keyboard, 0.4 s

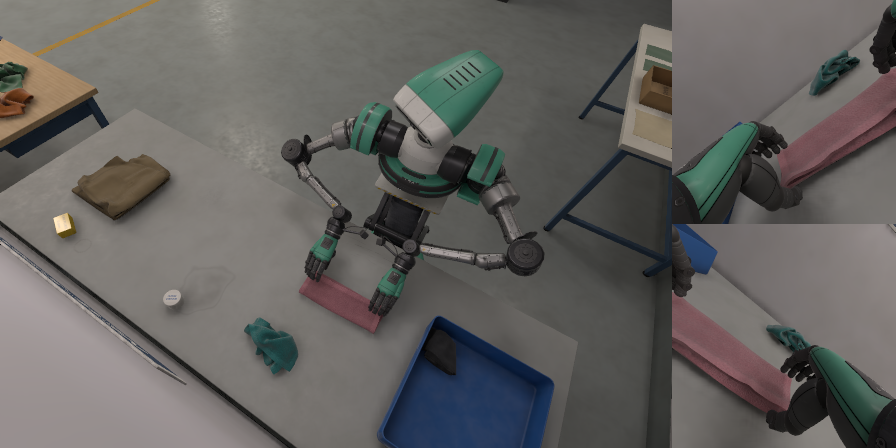R 2 1113 557, -18 92 -34, -43 -38 -82, 59, tips 15 11 124, 21 85 125, 4 85 126, -12 85 122, -27 87 109. L 195 1113 448, -21 92 -32, 50 39 78, 60, tips 15 -10 124, 21 -85 126, 4 -85 126, -13 -84 122, -27 -87 110. Base. Camera 1161, 4 82 57, 100 -5 0

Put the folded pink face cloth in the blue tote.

R> d2 f13 s6 i8 q3 l4 x13 thumb 0 11 -1 index 0 -7 -1 middle 0 -5 -1 ring 0 -2 0 little 0 -2 0 L> a8 f13 i8 e3 l5 x8 thumb 0 -5 0 index 0 4 0 middle 0 3 0 ring 0 2 0 little 0 2 0
